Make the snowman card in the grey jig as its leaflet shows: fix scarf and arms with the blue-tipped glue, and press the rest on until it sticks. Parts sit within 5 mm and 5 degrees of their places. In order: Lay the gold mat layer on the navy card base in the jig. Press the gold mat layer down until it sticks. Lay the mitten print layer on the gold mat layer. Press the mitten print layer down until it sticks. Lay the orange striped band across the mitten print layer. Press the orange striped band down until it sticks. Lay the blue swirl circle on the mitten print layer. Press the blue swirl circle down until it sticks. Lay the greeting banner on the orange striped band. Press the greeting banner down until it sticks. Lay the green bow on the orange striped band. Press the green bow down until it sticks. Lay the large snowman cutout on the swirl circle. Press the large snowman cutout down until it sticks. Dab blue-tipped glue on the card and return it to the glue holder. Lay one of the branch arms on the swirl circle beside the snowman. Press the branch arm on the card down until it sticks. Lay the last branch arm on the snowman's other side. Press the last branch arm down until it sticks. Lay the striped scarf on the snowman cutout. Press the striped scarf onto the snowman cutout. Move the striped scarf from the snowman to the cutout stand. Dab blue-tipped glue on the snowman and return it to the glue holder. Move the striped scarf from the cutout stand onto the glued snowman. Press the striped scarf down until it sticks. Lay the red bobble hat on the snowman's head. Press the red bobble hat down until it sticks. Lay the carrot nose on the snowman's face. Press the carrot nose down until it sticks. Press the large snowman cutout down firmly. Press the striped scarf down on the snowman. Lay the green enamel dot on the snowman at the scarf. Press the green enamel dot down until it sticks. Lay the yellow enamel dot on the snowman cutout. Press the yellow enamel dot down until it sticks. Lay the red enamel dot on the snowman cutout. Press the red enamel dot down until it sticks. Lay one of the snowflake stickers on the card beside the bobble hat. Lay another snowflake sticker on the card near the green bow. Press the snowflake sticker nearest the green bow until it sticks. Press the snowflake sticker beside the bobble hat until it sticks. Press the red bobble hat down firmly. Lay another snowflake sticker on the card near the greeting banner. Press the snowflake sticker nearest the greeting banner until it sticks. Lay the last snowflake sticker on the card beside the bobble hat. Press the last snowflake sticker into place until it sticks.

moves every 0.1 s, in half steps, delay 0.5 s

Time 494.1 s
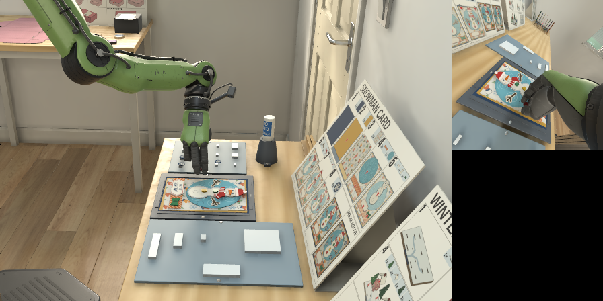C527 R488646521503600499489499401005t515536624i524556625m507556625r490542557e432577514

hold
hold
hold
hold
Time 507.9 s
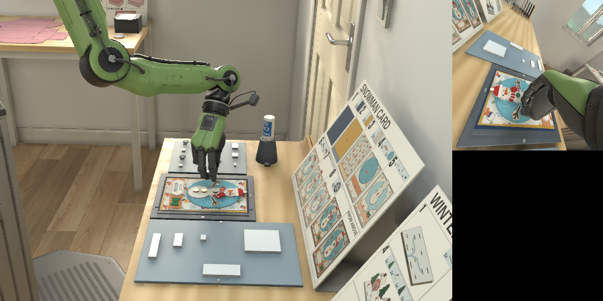C527 R497646518502600499463499407009t515534625i525558626m506557626r490542557e439580516

R537494441498472490500
R543496435498468488500
R547500431498466488500
R547506433498466490500
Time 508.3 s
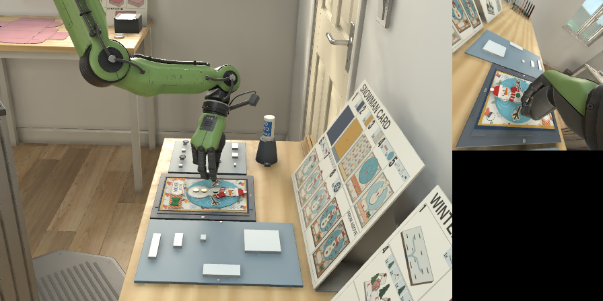C527 R497646518502600499463500407009t515534625i525558626m506557626r490542557e439580516

R537510447498472496500
R527512465498482502500
R514512484500492506500
R506510494500496508500
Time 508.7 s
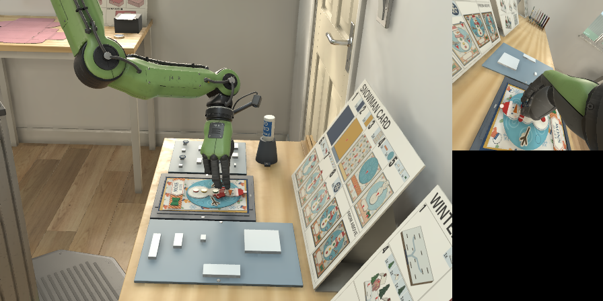C527 R505646506509600499482501402009t515534625i525558626m506557626r490542557e439577508

R502510500500498508500
R500510500500500508500
R500510500500502508500
R500510498500502508500
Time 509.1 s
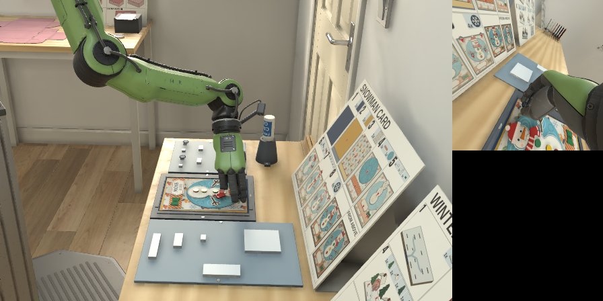C527 R512648496511599500499500400009t515534625i525558626m506557626r490542557e440574502

R502506500500500506500
R502504500
hold
hold
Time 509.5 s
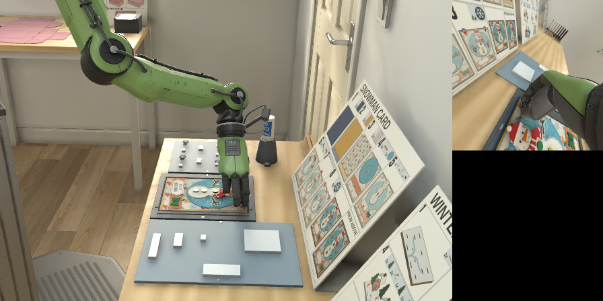C527 R513650496505600500500500400009t515534625i525558626m506557626r490542557e443574505

hold
hold
hold
hold
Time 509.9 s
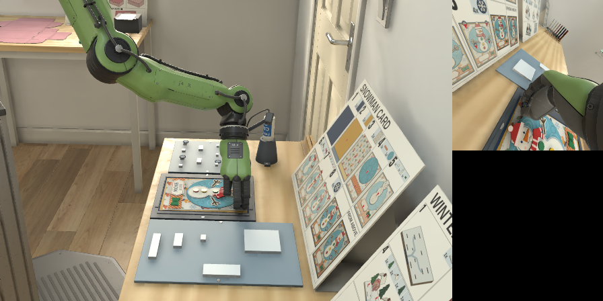C527 R513652496501600500500500400009t515534625i525558626m506557626r490542557e445574508

hold
R500500500500500502500t501505499i499496499m500498499
Rt500501500i500500501m500499500
Rt500499500i500502500m500502500
Rt500498500i500503500m500503500
R500502500t500497500i500506500m500504500
Rt500495500i500509500m500507500r500499502
Ri499506499m500505500r500499505
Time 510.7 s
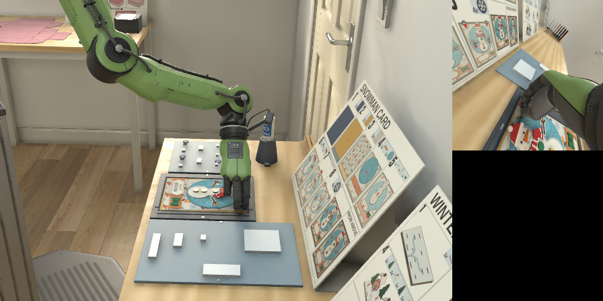C527 R513652496501600500500500400009t515533625i525558627m506557626r490542557e445574508

Rt500497499i499501498r500498506
Ri499498499r500499505
R500500502r500499504
R500496502
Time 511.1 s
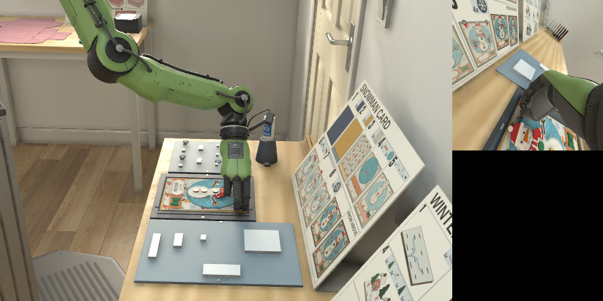C527 R513652496500600500500500400016t515531625i525562627m506561626r490542557e445574508

R500490502m500500499
R496486504498498498500r500500501
R490484510498496500500t500501501
R484484518500494502500
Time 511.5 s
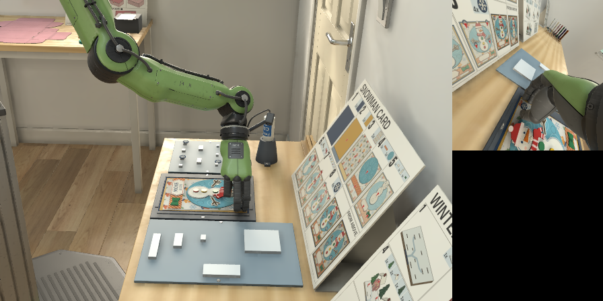C527 R513652496500600500500500400022t515528624i524565625m506565626r490540564e446574508

R480486522500492502500t500502500
R484490518
hold
hold
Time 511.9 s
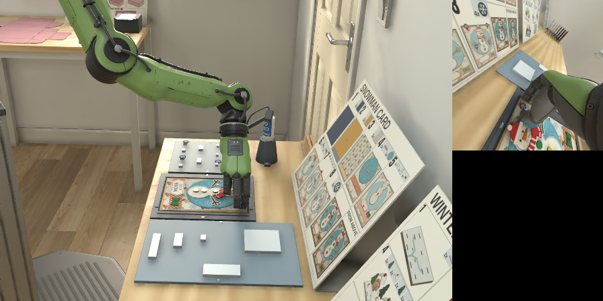C527 R513650497501600499501499400022t515527624i524565626m506565625r490540566e445574507

hold
hold
R506514500502502502500
R512528502504504504500
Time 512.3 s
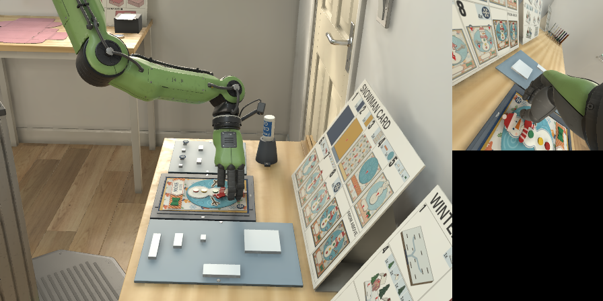C527 R509647500500600499505499400020t515529624i524565626m506565625r490540566e441575505

R512528502504502504500
R506518500
R498518496502500502500t504498501
R496516494t505496502
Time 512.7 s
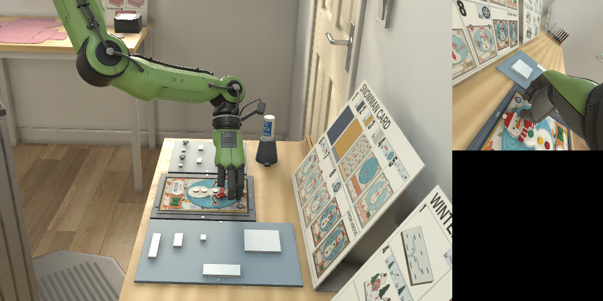C527 R509648500500600499505499400020t515529624i524565626m506565625r490540566e441575505

Rt507494503
Rt508492503
Rt509491504
R494514490t510490504
